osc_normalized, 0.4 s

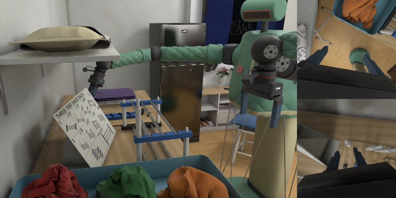R 1014 -231 188, 45 16 -88, 32 -95 -1, 42. L 530 562 305, 0 0 -100, 13 -99 0, 110. Base. Camera 1060 1151 590, -27 -92 -30, -96 28 -1

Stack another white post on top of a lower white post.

[0.025, -0.027, -0.007, 0.000, 0.000, 0.000, 0.23, -0.002, 0.000, 0.001, 0.000, 0.000, 0.000, -1.00, 0.000, 0.000, 0.000]
